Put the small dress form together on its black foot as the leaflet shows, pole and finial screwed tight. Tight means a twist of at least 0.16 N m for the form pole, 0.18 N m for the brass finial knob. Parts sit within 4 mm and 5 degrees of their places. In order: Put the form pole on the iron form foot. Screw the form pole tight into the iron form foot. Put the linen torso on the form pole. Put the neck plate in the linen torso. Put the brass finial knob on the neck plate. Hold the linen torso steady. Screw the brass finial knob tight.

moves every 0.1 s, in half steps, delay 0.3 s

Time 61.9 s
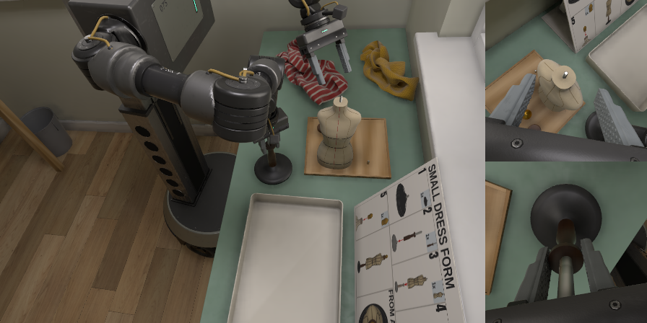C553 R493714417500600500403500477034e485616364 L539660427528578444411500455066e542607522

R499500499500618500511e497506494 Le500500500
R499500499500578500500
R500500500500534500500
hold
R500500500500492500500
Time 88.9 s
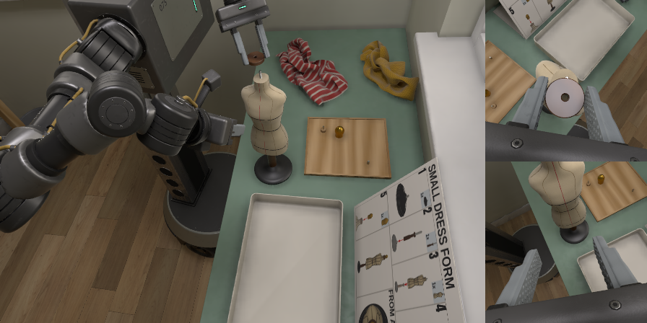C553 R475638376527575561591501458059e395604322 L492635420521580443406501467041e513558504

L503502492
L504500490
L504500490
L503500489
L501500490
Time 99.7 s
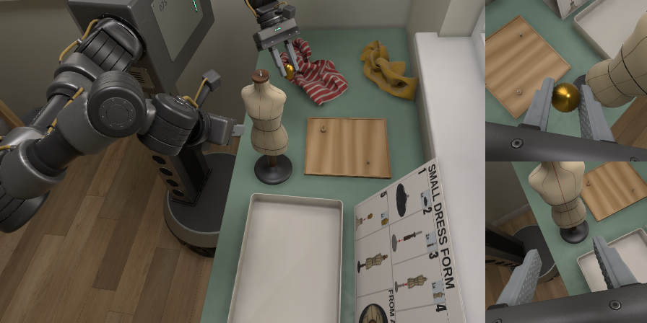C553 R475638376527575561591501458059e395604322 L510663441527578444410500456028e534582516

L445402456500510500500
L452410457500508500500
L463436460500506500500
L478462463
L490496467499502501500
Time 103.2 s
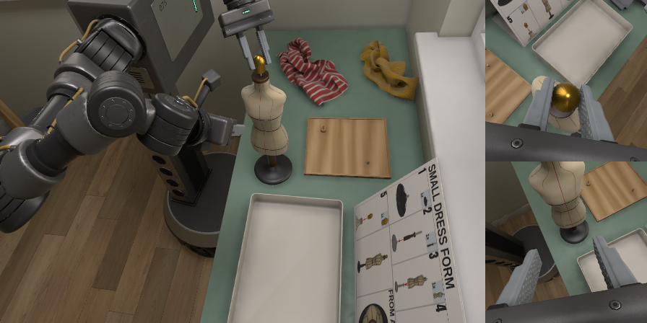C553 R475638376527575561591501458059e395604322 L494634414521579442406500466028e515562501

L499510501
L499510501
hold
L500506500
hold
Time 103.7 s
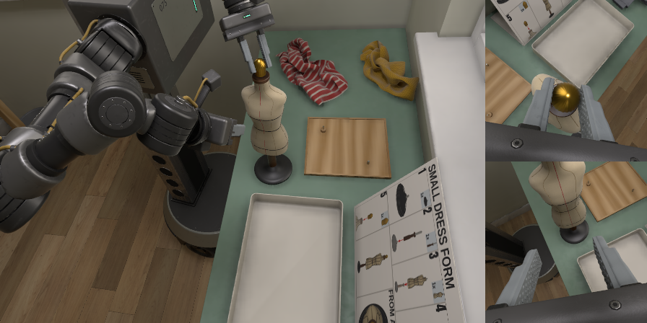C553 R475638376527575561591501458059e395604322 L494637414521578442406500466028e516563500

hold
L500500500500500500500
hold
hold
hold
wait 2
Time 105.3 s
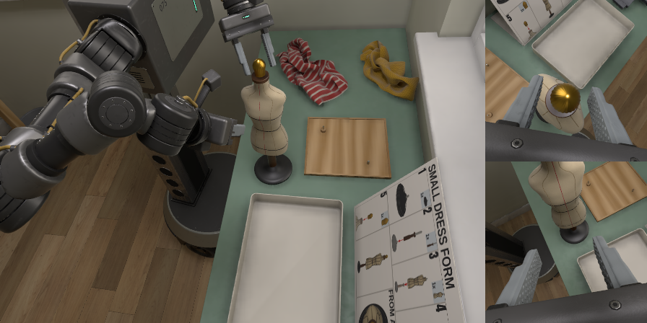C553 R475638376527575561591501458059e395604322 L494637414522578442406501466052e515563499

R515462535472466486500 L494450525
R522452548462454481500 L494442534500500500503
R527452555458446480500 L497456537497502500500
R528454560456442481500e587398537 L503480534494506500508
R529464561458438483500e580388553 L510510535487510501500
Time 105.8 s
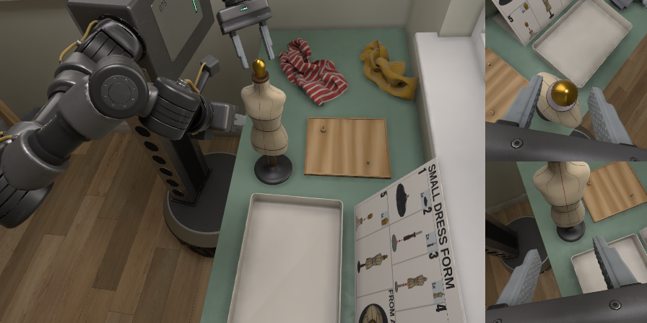C553 R476634379524579556595492470059e401599323 L493632417522578442406500466052e515560503

R529470561458436486497e582388566 L515534541480514500508
R531480565460434491500e579392577 L521564550476518498500
R531486568462434496500e580396590 L521580552473520498505
R532496570463434497500e584408597 L517586545476518498500
R532502570466432500500e588426601 L511578534479516498505
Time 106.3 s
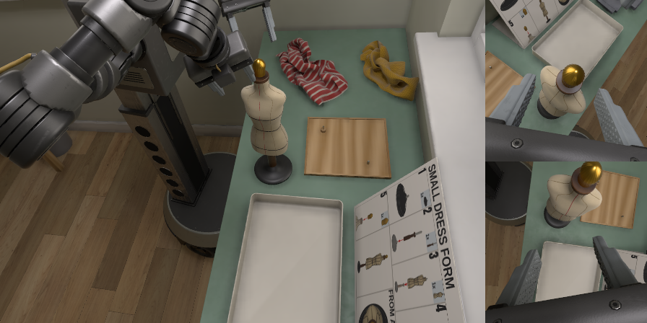C553 R483624393515592535594475525056e421574333 L494629425518574435404498472068e520561515

R531510568469434503500e586438607 L504564518482516498500
R526514561473440507500e569440612 L501554510479516498509
R522514548480454506500e549454595 L500560508475518500500e542696585
R517510534487470504500 L500572514470522498509e519730616
R508506517493486501500 L501582513467522498500e486738631
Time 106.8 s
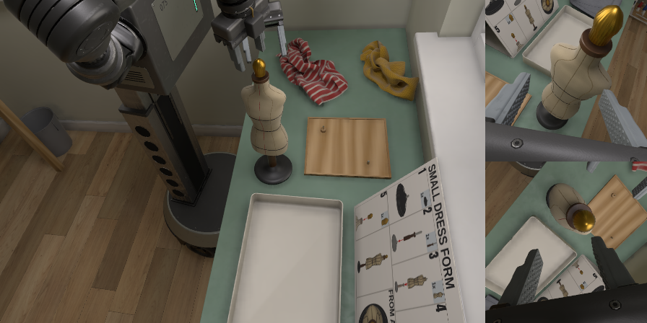C553 R491624411503600508559491580056e445550363 L497648435507558419401496488085e541597531

L501582510467522498507
R497500497 L500582506467522498500
L499580504469522497503
L499564504475516497500
L500546503482510498500
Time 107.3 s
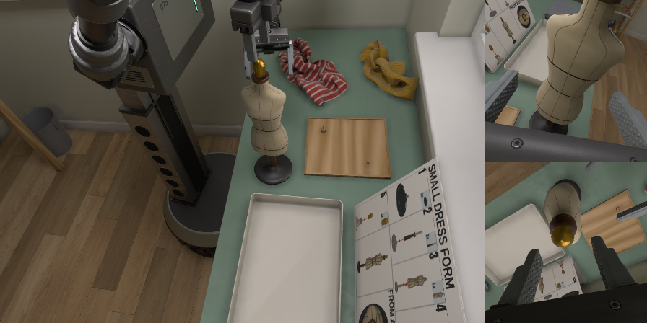C553 R494626417499600500543501590056e449546372 L497664438494539408400496505103e540640553

L501524501
L500510500
hold
L499500499500502500500
hold
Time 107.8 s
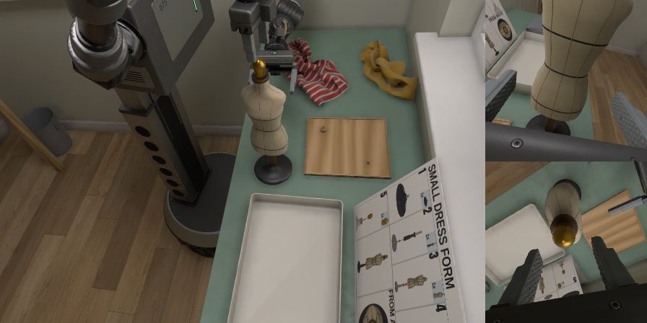C553 R494626417499600500544500590056e449546372 L497679439484523404401500517106e527665566

hold
hold
R500516500500500500495 L494502486
R497532500500498500488 L492504469
R496548499 L488510448e506518443
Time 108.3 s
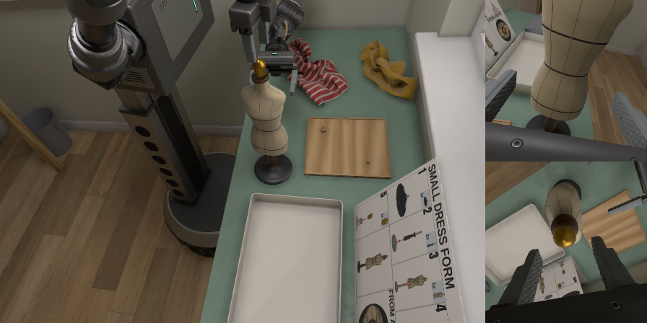C553 R494626417499600500544500590056e449546371 L497679439483523404402500518106e527665566

R497552497501500499495 L488514431500498500500e505520428
R499548496 L484514424
R499534499 L482514425500500500496
R499518501 L485512439
R499506501 L490510453500500500495
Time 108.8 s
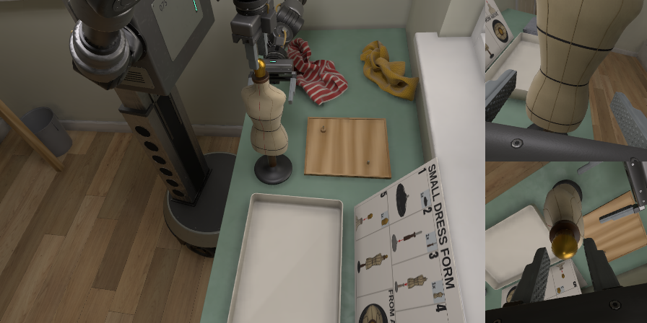C553 R493634417500600500543500590039e452550369 L495681430483523404402500517106e528668556

L493506465
L495506472
hold
hold
L500500500
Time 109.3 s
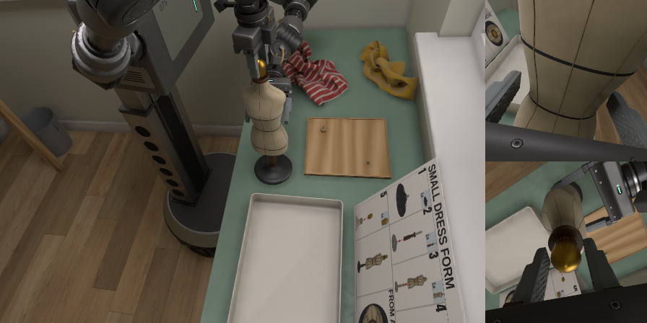C553 R493638417500600500543500590039e455553368 L493683415483523404402500518097e527672541

L500500500500500500477
hold
hold
R500500500
hold
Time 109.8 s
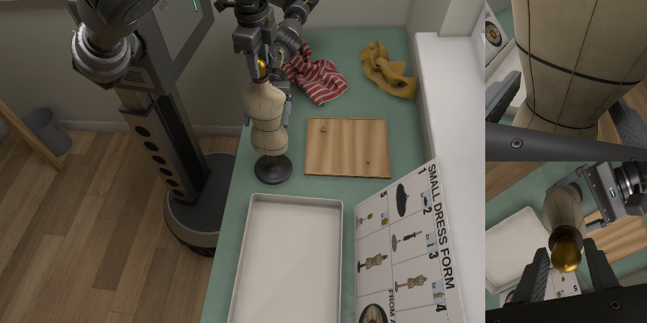C553 R493638417500600500543500590039e455553368 L492684413483523404402500517085e527673539

L499500501500500500493
L499500501500500500504
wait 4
R499500501500500500489 L500500500
R497500500500508500500
R497500500500546500500
R497500500500590500500
R499500501500618500500e501504499
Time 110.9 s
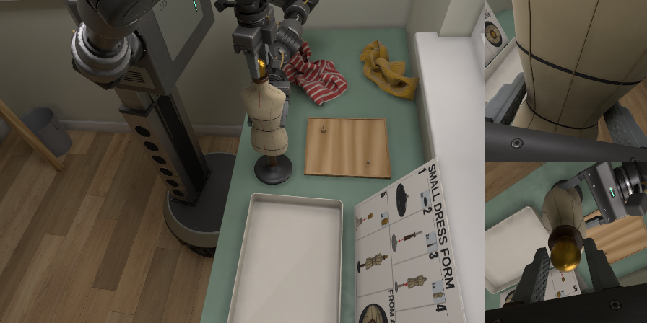C553 R493638417500600501544500590039e455553368 L492684413483523404402500517080e527673539

R500500500500624500500
R500500500499624501500
R500500500500624500500e504504499
R500500500500624500500
R499500501500624500500
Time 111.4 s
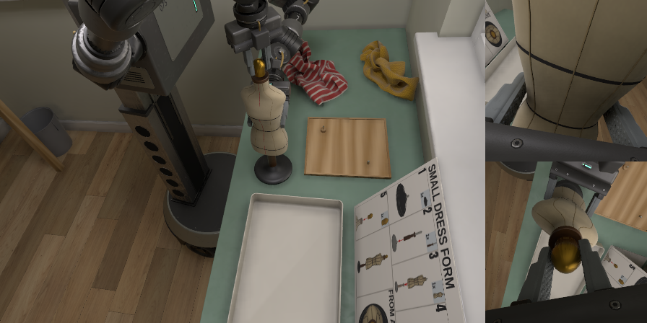C553 R493638417500600500595500531029e455553367 L492684413483523404402500517080e527673539

R499500501500626500500
R500500500500626500500e501504499
R500500500500626500500
R500500500500624500500
R500500500500622500500e503504497
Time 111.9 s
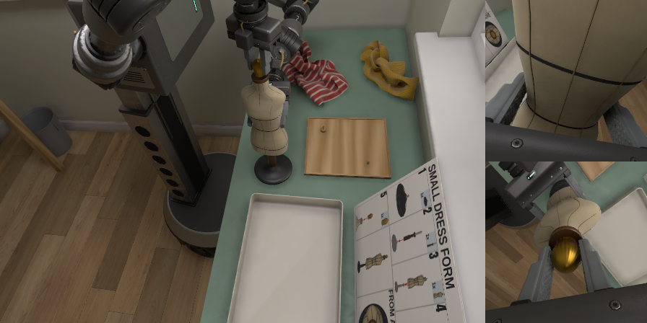C553 R493638417500600500575500433029e457555367 L492684413483523404402500517080e527673539

R500500500500624500500
R499500501500624500500
R499500501500624500500
R500500500500624500500e503502500
R500500500500626500500e494490506
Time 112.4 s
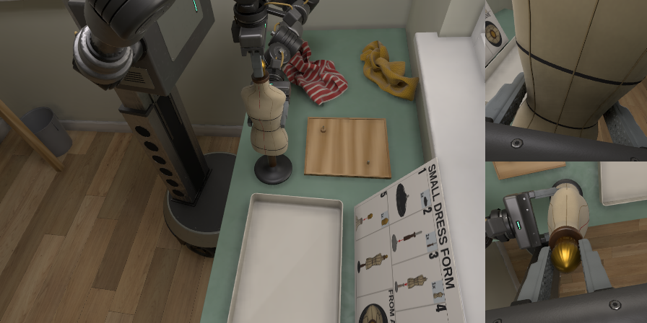C553 R493638417500600500480500402029e457556366 L492684413483523404402500517080e527673539

R500500500500626500500e490482510
R499500501500626500500
R497500500500626500500e499498501
R499500499500626500500
R500500500501626501500
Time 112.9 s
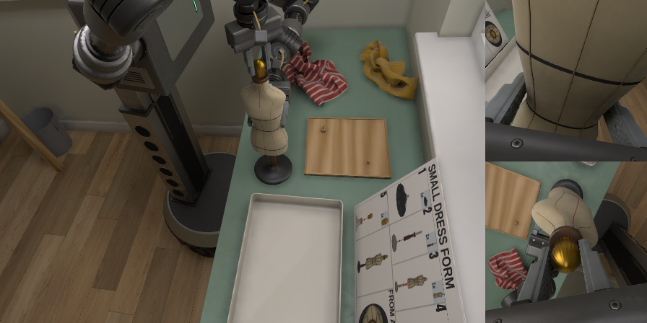C553 R493639417500600500405500468029e457556366 L492684413483523404402500517080e527673539

R500500500501626501500e504506499
R500500500500624500500
R500500500500616500510
R499500501500578500500
hold
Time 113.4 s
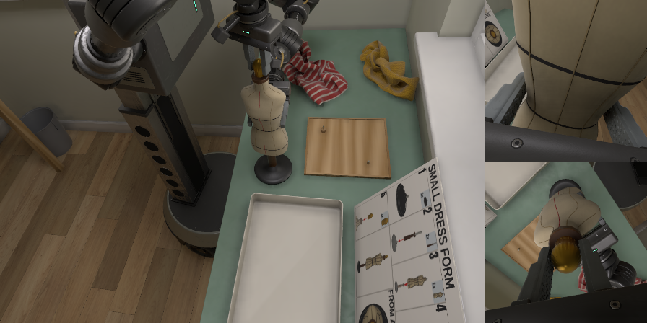C553 R493639417500600500426500567029e457557366 L492684413483523404402500517080e527673539

hold
R500500500500492500500
R500500500500454500500
R500500500500410500500e494492503
R500500500500382500500
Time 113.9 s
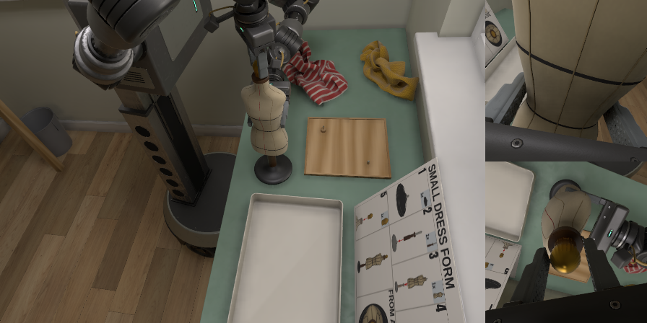C553 R493639417500600500462500592039e458557365 L492684413483523404402500517080e527673539

R500498500500376500500
R500500500500374500500e496494504
R500500500500376500500
R499500499500374500500
R499498501500374500500e496494504
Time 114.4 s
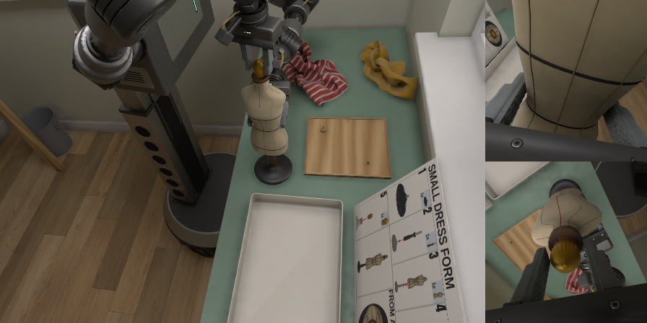C553 R493639417500600500407500537039e457556366 L492684413483523404402500517080e527673539

R500500500500376500500
R500500500500374500500
R500500500500376500500e494492503
R500498500500376500500
R500498500500376500500
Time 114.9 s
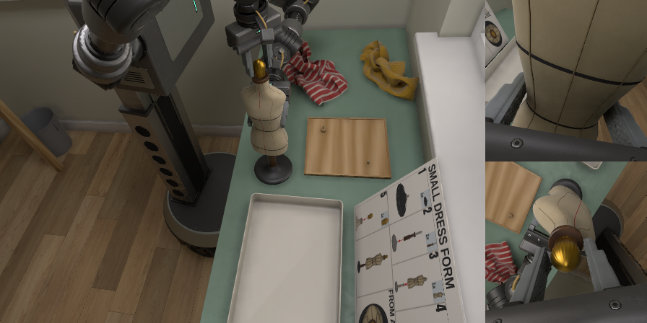C553 R493639417500600500422500438039e456555367 L492684413483523404402500517080e527673539

R500500500500376500500e494494503
R500500500501376499500
R500500500501374499500
R499500501500376500500e494492503
R500500500500376500500
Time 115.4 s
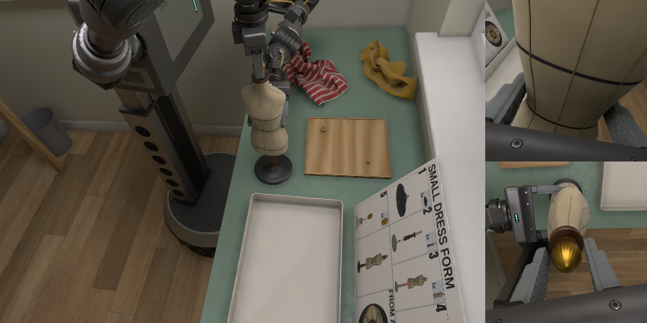C553 R493639417500600500515500401039e456554368 L492684413483523404402500517080e527673539

R500500500500376500500
R500500500500374500500e494494503
R499500499500376500500
R499500501500374500500
R499500501500376500500e496492504
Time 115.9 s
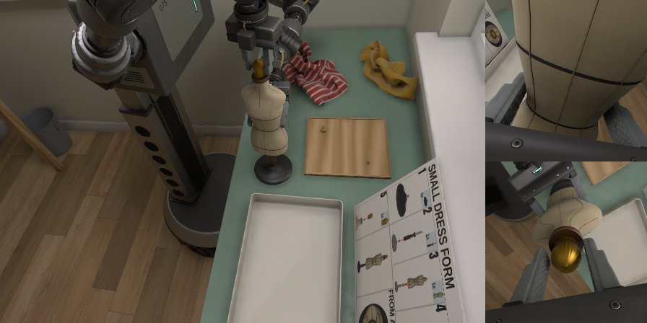C553 R493639417500600500593500463039e454552368 L492684413483523404402500517080e527673539

R500500500500376500500
R500498500500376500500
R500500500500382500500
R500500500500422500500e496494504
R500500500500466500500
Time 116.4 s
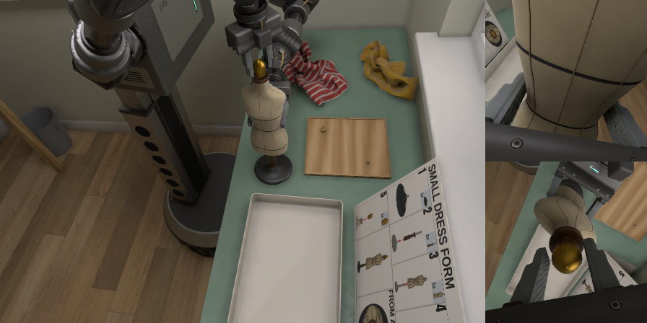C553 R493639417500600500579500562039e453550369 L492684413483523404402500517080e527673539

hold
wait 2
R500500500500500500488
hold
R500500500
hold
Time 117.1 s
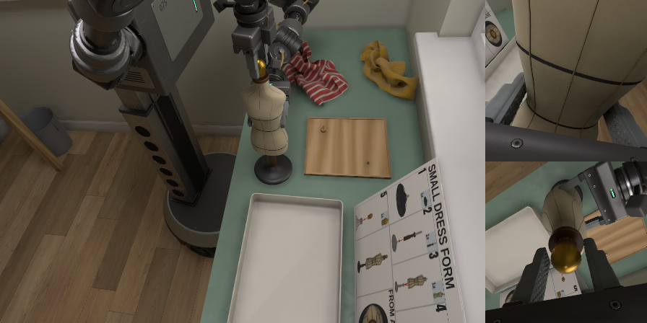C553 R493639417500600500543500590039e453550370 L492684413483523404402500517080e527673539

hold
hold
R500500500500526500500
R500500500500570500500
R500500500500608500500
R499500499500622500500e503504497
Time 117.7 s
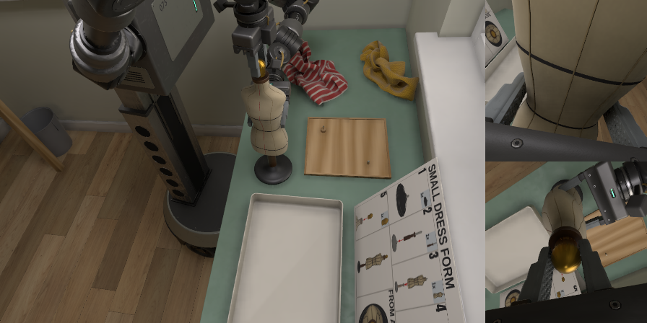C553 R493639417500600500544500590029e453550370 L492684413483523404402500517080e527673539

R499500499500624500500
R499500499500624500500
R500500500500626500500e503506497
R500500500500626500500
R500500500500626500500
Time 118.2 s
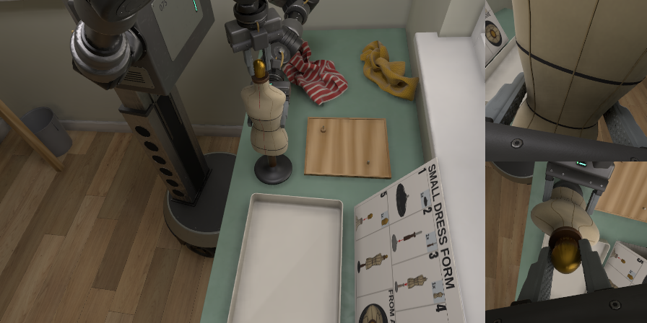C553 R493639417500600500598500521029e454551369 L492684413483523404402500517080e527672539

R500500500500624500500e504504499
R500500500500622500500
R500500500500624500500
R499500501500626500500
R500500500500624500500e503504497
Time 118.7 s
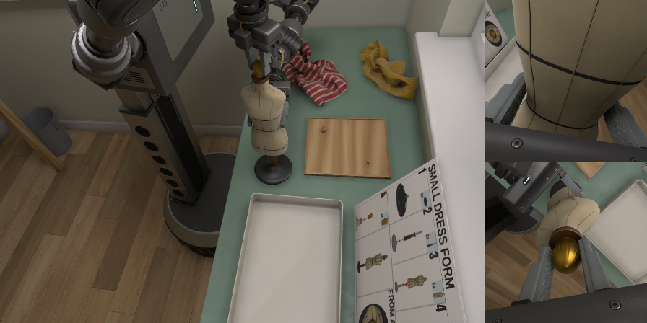C553 R493639417500600500567500426029e455553368 L492684413483523404402500517080e527673539

R500500500500626500500
R499500499500624500500
R499500501500624500500e503504497
R500500500500624500500
R499500501500624500500
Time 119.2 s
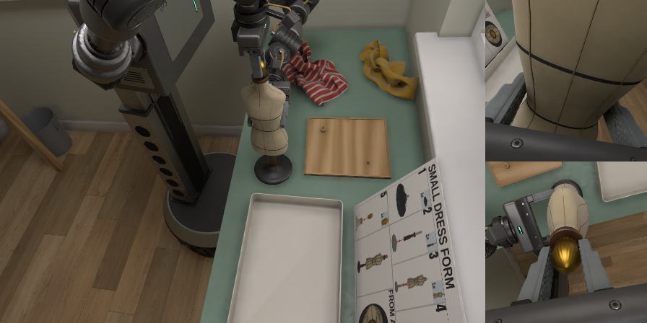C553 R493639417500600500469500405029e456554367 L492684413483523404402500517080e527673539

R500500500500626500500e503504497
R500500500500624500500
R500500500500624500500
R499500501500624500500e503506497
R500500500500624500500
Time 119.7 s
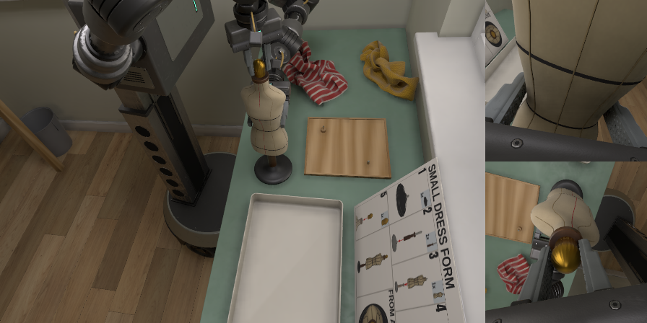C553 R493639417500600500402500479029e457555366 L492684413483523404402500517080e527673539

R500500500500626500500
R500500500500626500500e504504496
R500500500500600500510
R500500500500556500500
hold
